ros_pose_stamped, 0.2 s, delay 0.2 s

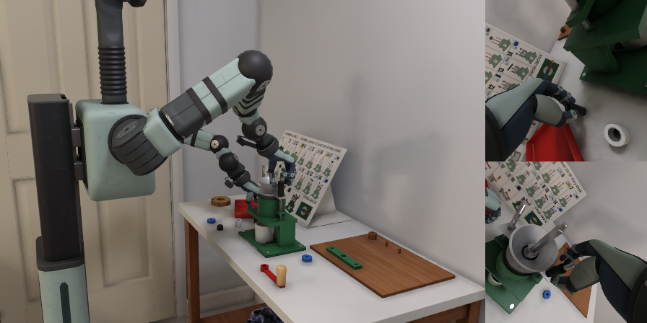R 514 -42 214, 2 1 -100, 100 9 2, 30, tips 13 18 104, 20 61 105, 5 60 105, -8 34 54. L 542 179 43, 0 0 -100, -91 40 0, 11, tips 13 -26 104, 20 -49 105, 6 -50 105, -8 -34 49. Base. Camera -131 -1227 609, 39 89 -24, 92 -40 0
right_pose: {position: {x: 0.5144, y: -0.0419, z: 0.2141}, orientation: {x: 0.674, y: 0.738, z: 0.012, w: 0.005}}
right_gripper: {position: 0.0302}
right_thumb: {thumb_x: 0.0125, thumb_y: 0.0177, thumb_z: 0.1042}
right_index: {index_x: 0.0200, index_y: 0.0606, index_z: 0.1052}
right_middle: {middle_x: 0.0054, middle_y: 0.0604, middle_z: 0.1052}
right_ring: {ring_x: -0.0081, ring_y: 0.0340, ring_z: 0.0543}
left_pose: {position: {x: 0.5418, y: 0.1785, z: 0.0431}, orientation: {x: -0.546, y: 0.838, z: 0.000, w: 0.001}}
left_gripper: {position: 0.0106}
left_thumb: {thumb_x: 0.0130, thumb_y: -0.0262, thumb_z: 0.1038}
left_index: {index_x: 0.0203, index_y: -0.0487, index_z: 0.1051}
left_middle: {middle_x: 0.0056, middle_y: -0.0501, middle_z: 0.1047}
left_ring: {ring_x: -0.0082, ring_y: -0.0341, ring_z: 0.0489}
base: {forward: 0.0000, left: 0.0000, turn_left: 0.000}

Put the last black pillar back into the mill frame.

right_pose: {position: {x: 0.5263, y: -0.0562, z: 0.2758}, orientation: {x: 0.675, y: 0.738, z: 0.013, w: 0.005}}
right_gripper: {position: 0.0378}
right_thumb: {thumb_x: 0.0125, thumb_y: 0.0137, thumb_z: 0.1042}
right_index: {index_x: 0.0200, index_y: 0.0646, index_z: 0.1052}
right_middle: {middle_x: 0.0054, middle_y: 0.0644, middle_z: 0.1052}
right_ring: {ring_x: -0.0081, ring_y: 0.0337, ring_z: 0.0556}
left_pose: {position: {x: 0.5415, y: 0.1785, z: 0.1178}, orientation: {x: -0.550, y: 0.835, z: -0.001, w: 0.002}}
left_gripper: {position: 0.0000}
left_thumb: {thumb_x: 0.0139, thumb_y: -0.0367, thumb_z: 0.1008}
left_index: {index_x: 0.0190, index_y: -0.0435, index_z: 0.1033}
left_middle: {middle_x: 0.0051, middle_y: -0.0450, middle_z: 0.1026}
left_ring: {ring_x: -0.0082, ring_y: -0.0351, ring_z: 0.0476}
